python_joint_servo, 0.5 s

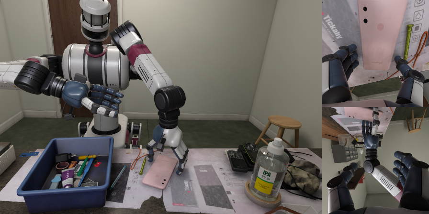R joints 126 23 96 84 -44 -39 -139, 699 136 213, 0 94 -34, -100 0 0, 89, tips 0 -54 145, 23 52 147, 0 53 146, -23 52 147. L joints 159 -16 -32 83 40 -58 30, 714 307 19, -5 3 -100, -45 -89 -1, 89, tips 0 57 145, 23 -52 146, 0 -50 147, -23 -50 147. Torso joints 30. Camera 1277 206 431, -93 12 -35, 10 99 6
right.servo_j([2.202, 0.395, 1.681, 1.468, -0.766, -0.675, -2.421])
right.gripper.move(0.089)
right.move_thumb(0.000, -0.054, 0.145)
right.move_index(0.023, 0.052, 0.147)
right.move_middle(0.000, 0.053, 0.146)
right.move_ring(-0.023, 0.052, 0.147)
left.servo_j([2.770, -0.285, -0.563, 1.452, 0.698, -1.012, 0.529])
left.gripper.move(0.089)
left.move_thumb(0.000, 0.057, 0.145)
left.move_index(0.023, -0.052, 0.146)
left.move_middle(0.000, -0.050, 0.147)
left.move_ring(-0.023, -0.050, 0.147)
torso.move(0.030)

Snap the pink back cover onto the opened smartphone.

right.move_middle(0.000, 0.052, 0.146)
left.servo_j([2.778, -0.285, -0.564, 1.451, 0.694, -1.022, 0.531])
left.gripper.move(0.090)
left.move_thumb(0.000, 0.055, 0.145)
left.move_index(0.023, -0.054, 0.146)
left.move_middle(0.000, -0.053, 0.147)
left.move_ring(-0.023, -0.053, 0.146)
